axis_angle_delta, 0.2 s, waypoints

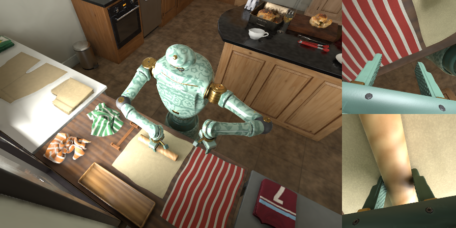R 473 31 819, 1 -1 -100, 100 -3 1, 44. L 391 311 971, 0 0 -100, -65 -76 0, 61. Base. Camera 883 345 1920, -51 -27 -81, -49 87 2

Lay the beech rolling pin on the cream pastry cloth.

right position: 0.0 0.0 0.0; rotation: 0.88 0.34 -0.34 0.1; gripper: 3.0
left position: 0.0 0.0 0.0
